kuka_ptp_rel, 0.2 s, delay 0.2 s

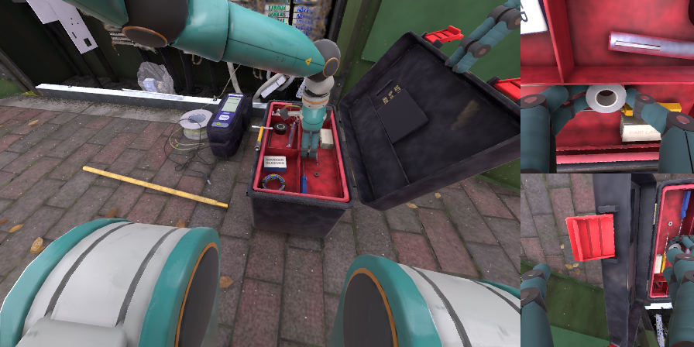R joints 73 82 -22 121 82 -98 -37, 517 -300 445, 0 0 -100, 0 100 0, 126, tips 0 -75 146, 12 74 147, -12 74 147. L joints 101 16 -69 50 -123 66 57, 604 -60 172, 5 -9 -99, 100 -2 5, 36, tips 0 27 145, 12 -27 146, -12 -26 146. Torso joints 25. Camera 175 13 542, 63 11 -77, 17 -99 0

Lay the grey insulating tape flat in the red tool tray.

L: GRIP(43.5)
L: SET_thumb({thumb_x 0.0, thumb_y 2.4, thumb_z 0.0})
L: SET_index({index_x 0.0, index_y -1.2, index_z 0.0})
L: SET_middle({middle_x 0.0, middle_y -1.2, middle_z -0.1})
